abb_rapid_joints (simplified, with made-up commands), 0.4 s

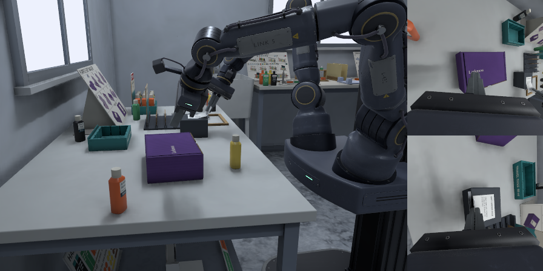R joints 38 1 6 118 20 33 -140, 409 -360 104, 51 20 -84, 86 -10 50, 0. L joints 16 34 34 80 -13 51 8, 590 110 168, 30 -50 -81, -17 -87 47, 0. Torso joints 395. Base. Camera 663 909 353, -17 -95 -27, -98 18 0
T_ROB_R: MoveAbsJ [38.5,0.6,6.0,118.3,20.4,33.5,-140.0], v10, fine, tool0;
T_ROB_R: g_MoveTo 0.3;
T_ROB_L: MoveAbsJ [16.1,34.2,33.8,80.1,-13.4,51.4,7.8], v10, fine, tool0;
T_ROB_L: g_MoveTo 0.0;
Set_torso [395.3];
Set_base [0.0,0.0,0.0];

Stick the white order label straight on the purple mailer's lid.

T_ROB_R: MoveAbsJ [37.5,-6.3,6.7,115.2,16.3,42.5,-133.1], v150, fine, tool0;
T_ROB_R: g_MoveTo 0.0;
